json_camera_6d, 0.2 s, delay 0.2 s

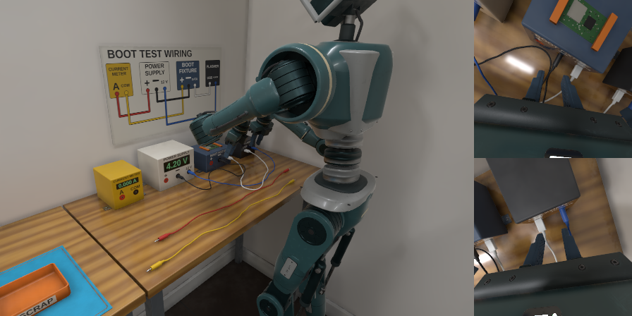R 88 -71 1359, -25 75 62, 78 -23 59, 32. L -35 -20 1219, -35 78 52, 42 -36 83, 32. Base. Camera 1359, 4 -92 -39
{"right": {"position": [0.088, -0.071, 1.359], "rotation": [-0.579, -0.623, 0.526, 0.778, -0.228, 0.586], "gripper": 0.032}, "left": {"position": [-0.035, -0.020, 1.219], "rotation": [-0.836, -0.512, 0.199, 0.420, -0.362, 0.832], "gripper": 0.032}, "base": [0.000, 0.000, 0.000]}

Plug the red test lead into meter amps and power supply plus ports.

{"right": {"position": [0.111, -0.081, 1.365], "rotation": [-0.416, -0.666, 0.619, 0.890, -0.160, 0.426], "gripper": 0.032}, "left": {"position": [-0.053, -0.011, 1.176], "rotation": [-0.919, -0.393, -0.039, 0.145, -0.428, 0.892], "gripper": 0.032}, "base": [0.000, 0.000, 0.000]}
